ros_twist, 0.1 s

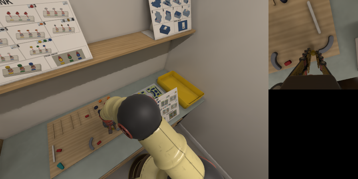R 280 439 64, 0 1 -100, 48 -88 -1, 18. Base. Camera 49 213 904, 63 12 -77, 19 -98 0

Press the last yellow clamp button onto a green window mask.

twist: {linear: {x: 0.221, y: -0.069, z: 0.058}, angular: {x: 0.01, y: 0.02, z: -0.40}}
gripper: {position: 0.009}
cmd_vel: {linear: {x: 0.000, y: 0.000}, angular: {z: 0.00}}
